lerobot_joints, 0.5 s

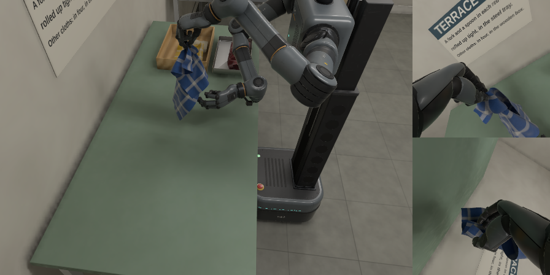R joints 63 7 -101 95 -23 -92 28, 469 168 144, 90 -38 -20, 39 92 1, 34, tips 17 22 124, 26 72 124, 6 72 124, -13 40 66. L joints 52 95 -26 137 72 -71 66, 529 209 416, 21 -9 -97, -98 0 -22, 0, tips 16 -37 125, 24 -51 125, 6 -49 126, -14 -43 56. Torso joints 668. Base. Camera 391 1151 963, 5 -68 -73, -100 -8 1
{"right_j1.pos": 62.7, "right_j2.pos": 7.4, "right_j3.pos": -101.5, "right_j4.pos": 94.9, "right_j5.pos": -23.3, "right_j6.pos": -91.7, "right_j7.pos": 27.9, "right_grip.pos": 35, "right_thumb_x.pos": 16.7, "right_thumb_y.pos": 21.7, "right_thumb_z.pos": 123.6, "right_index_x.pos": 25.8, "right_index_y.pos": 72.1, "right_index_z.pos": 124.5, "right_middle_x.pos": 5.6, "right_middle_y.pos": 71.8, "right_middle_z.pos": 124.5, "right_ring_x.pos": -13.1, "right_ring_y.pos": 39.8, "right_ring_z.pos": 66.2, "left_j1.pos": 52.4, "left_j2.pos": 94.7, "left_j3.pos": -26.4, "left_j4.pos": 137.3, "left_j5.pos": 72.1, "left_j6.pos": -70.9, "left_j7.pos": 66.1, "left_grip.pos": 0, "left_thumb_x.pos": 16.5, "left_thumb_y.pos": -37.0, "left_thumb_z.pos": 124.9, "left_index_x.pos": 23.8, "left_index_y.pos": -50.8, "left_index_z.pos": 125.0, "left_middle_x.pos": 5.6, "left_middle_y.pos": -49.0, "left_middle_z.pos": 125.5, "left_ring_x.pos": -13.5, "left_ring_y.pos": -42.7, "left_ring_z.pos": 56.2, "t1.pos": 668.4, "forward.pos": 0.0, "left.pos": 0.0, "turn_left.pos": 0.0}

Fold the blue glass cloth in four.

{"right_j1.pos": 63.1, "right_j2.pos": 7.1, "right_j3.pos": -102.1, "right_j4.pos": 94.2, "right_j5.pos": -23.6, "right_j6.pos": -91.4, "right_j7.pos": 27.4, "right_grip.pos": 36, "right_thumb_x.pos": 16.7, "right_thumb_y.pos": 21.5, "right_thumb_z.pos": 123.6, "right_index_x.pos": 25.7, "right_index_y.pos": 72.5, "right_index_z.pos": 124.4, "right_middle_x.pos": 5.6, "right_middle_y.pos": 71.9, "right_middle_z.pos": 124.4, "right_ring_x.pos": -13.4, "right_ring_y.pos": 39.7, "right_ring_z.pos": 65.7, "left_j1.pos": 52.3, "left_j2.pos": 94.7, "left_j3.pos": -26.3, "left_j4.pos": 137.3, "left_j5.pos": 72.1, "left_j6.pos": -70.8, "left_j7.pos": 66.1, "left_grip.pos": 1, "left_thumb_x.pos": 19.2, "left_thumb_y.pos": -60.9, "left_thumb_z.pos": 116.0, "left_index_x.pos": 22.7, "left_index_y.pos": -37.6, "left_index_z.pos": 119.5, "left_middle_x.pos": 5.6, "left_middle_y.pos": -38.3, "left_middle_z.pos": 119.5, "left_ring_x.pos": -13.4, "left_ring_y.pos": -42.3, "left_ring_z.pos": 56.8, "t1.pos": 668.4, "forward.pos": 0.0, "left.pos": 0.0, "turn_left.pos": 0.0}
